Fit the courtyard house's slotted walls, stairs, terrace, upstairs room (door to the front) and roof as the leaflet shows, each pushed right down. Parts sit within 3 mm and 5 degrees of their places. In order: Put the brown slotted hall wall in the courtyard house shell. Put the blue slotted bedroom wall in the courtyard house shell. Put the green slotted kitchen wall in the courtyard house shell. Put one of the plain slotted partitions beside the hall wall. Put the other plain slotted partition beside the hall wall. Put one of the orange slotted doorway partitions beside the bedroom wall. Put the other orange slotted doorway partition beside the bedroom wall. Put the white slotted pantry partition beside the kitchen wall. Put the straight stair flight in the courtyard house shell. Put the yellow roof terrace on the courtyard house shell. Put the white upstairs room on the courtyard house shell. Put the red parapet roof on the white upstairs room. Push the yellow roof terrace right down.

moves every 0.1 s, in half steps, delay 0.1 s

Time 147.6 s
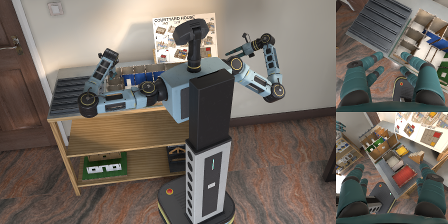C540 R575759677419553523545532583112t519434631i519566631m481566631r481434631e619773601 L393761632468585542580501560035t519526631i519474631m481474631r481526631e392733536

B504551501
B505558501
B506562501
B506562500
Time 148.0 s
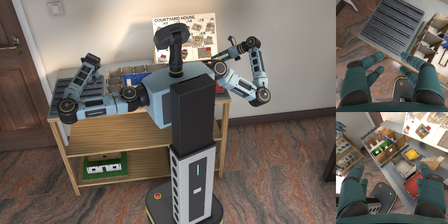C540 R555759669419554523545532583112t519434631i519566631m481566631r481434631e603773595 L372761624468585542580500560035t519526631i519474631m481474631r481526631e375733530

B505560500
B505556500
B505550501
B504540501
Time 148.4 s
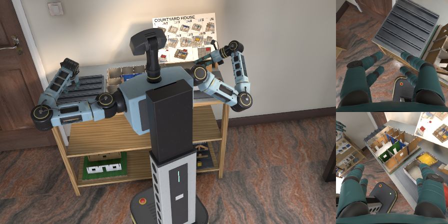C540 R530758659419554523545532583112t519434631i519566631m481566631r481434631e579773585 L348761614469585543580500560035t519526631i519474631m481474631r481526631e351733520

B502529500
B501517500
hold
hold
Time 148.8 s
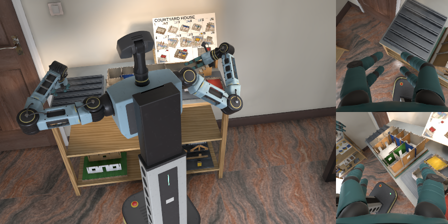C540 R519758655419554523545531584112t519434631i519566631m481566631r481434631e566773580 L337761610469585542580500560035t519526631i519474631m481474631r481526631e338733515

hold
hold
hold
hold
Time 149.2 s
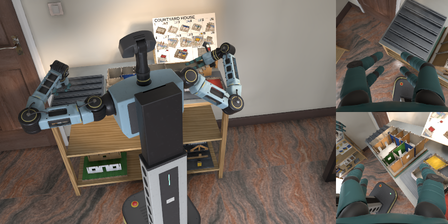C540 R521759656419554523545532584112t519434631i519566631m481566631r481434631e566773580 L338761610468585542580500560035t519526631i519474631m481474631r481526631e338733515

hold
hold
R506504512501508498500t500503500i500497500m500497500r500503500
R508506524501516498500t500512500i500488500m500488500r500512500
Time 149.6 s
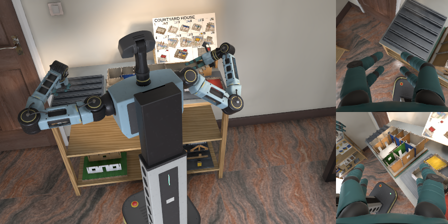C540 R520759656419554523545532583112t519434631i519566631m481566631r481434631e566773580 L338761610468585542580500560035t519526631i519474631m481474631r481526631e338733515

R511508532502522496500t500512500
R513508537502524496500t500511500i500489500m500489500r500511500
R515510538502526496500t500511499i500490499m500490499r500510499
R515510543502528496500t500511500i500489500m500489500r500511500
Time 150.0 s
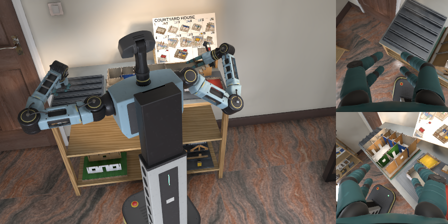C540 R522760661423555532555530578089t519448631i519553631m481553631r481447631e566773580 L338761610468585542580500560035t519526631i519474631m481474631r481526631e338733515

R517514553503534495500t500511500i500489500m500489500r500511500
R520516563503540495500t500512500i500488500m500488500r500512500
R522518569503546493500t500512500i500489500m500489500r500511500
R523520571503550493500t500505500i500489500m500489500r500511500
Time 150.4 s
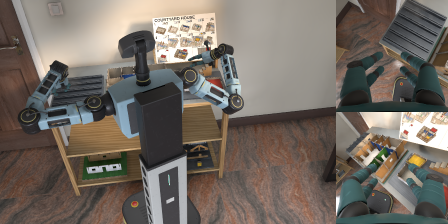C540 R525762670432557546569528567061t519463631i519540631m481540631r481460631e566772581 L338761610468585542580500560035t519526631i519474631m481474631r481526631e338733515

R523520571503552493500t500504500i500495500m500495500r500505500
R523518571502552492500t500501500i500499500m500499500r500501500
R523518571502550492500t500508499i500492499m500492499r500508499
R522520569502550492500t500501500i500499500m500499500r500501500
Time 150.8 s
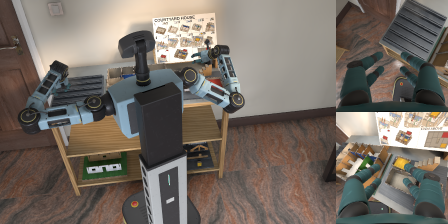C540 R529766683449559563586525545049t519468631i519533631m481533631r481467631e567771582 L338761610468585542580500560035t519526631i519474631m481474631r481526631e338733515

R522520569500552491500i500499500m500499500r500501500e508492535
R521520566500552491500e507494541
R520518565499552493500
R519518562499552493500
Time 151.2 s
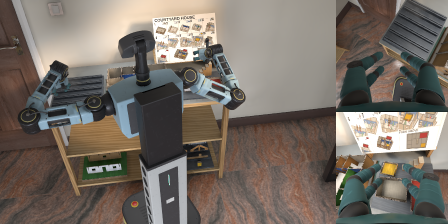C540 R533770694471562573596521520046t519469631i519531631m481531631r481469631e569769587 L338761610468585542580500560035t519526631i519474631m481474631r481526631e338733515

R518520560499550493500
R519520558499550493500
R518520555499550493500
R517518553497552492500
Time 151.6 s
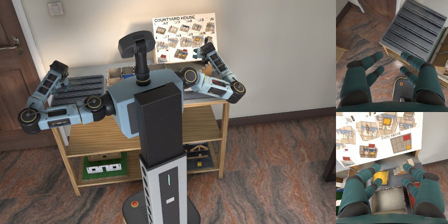C540 R537773704494563577598518493046t519469631i519531631m481531631r481469631e571765596 L338761610468585542580500560035t519526631i519474631m481474631r481526631e338733515

R516518550496552494500
R515518547496552494500
R517520544496550494500
R516520541496550494500
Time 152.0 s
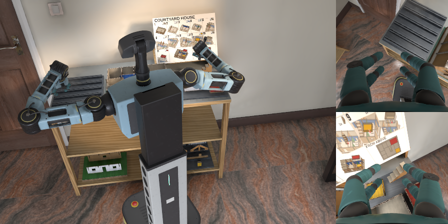C540 R539777713517565574593514466046t519469631i519531631m481531631r481469631e571758608 L338761610468585542580500560035t519526631i519474631m481474631r481526631e338733515

R514520536494550495500
R514518531494550495500
R513518524494550495500
R513518520493550497500
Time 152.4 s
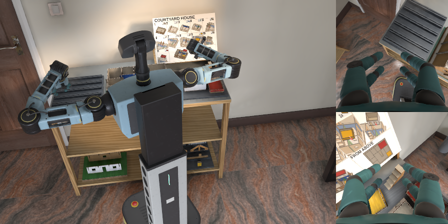C540 R542781719538567564580510441046t519469631i519531631m481531631r481469631e569744622 L338761610468585542580500560035t519526631i519474631m481474631r481526631e338733515

R513518515495550497500
R510518512494550499500
R508518511494550499500
R506520512494550499500
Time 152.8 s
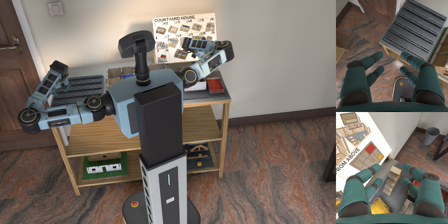C540 R545784721555568548561506421046t519469631i519531631m481531631r481469631e560727635 L338761610468585542580500560035t519526631i519474631m481474631r481526631e338733515

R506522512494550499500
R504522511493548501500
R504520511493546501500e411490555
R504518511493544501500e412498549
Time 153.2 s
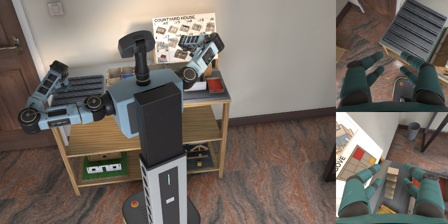C540 R546788723566570528537503407046t519469631i519531631m481531631r481469631e547721645 L338761610468585542580500560035t519526631i519474631m481474631r481526631e338733515

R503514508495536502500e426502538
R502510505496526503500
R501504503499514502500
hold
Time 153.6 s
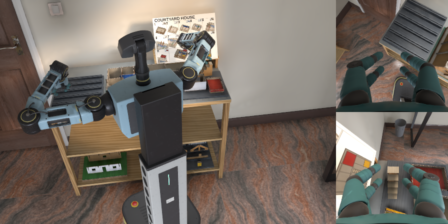C540 R547791724570571513518500402046t519469631i519531631m481531631r481469631e535721652 L338761610468585542580500560035t519526631i519474631m481474631r481526631e338733515

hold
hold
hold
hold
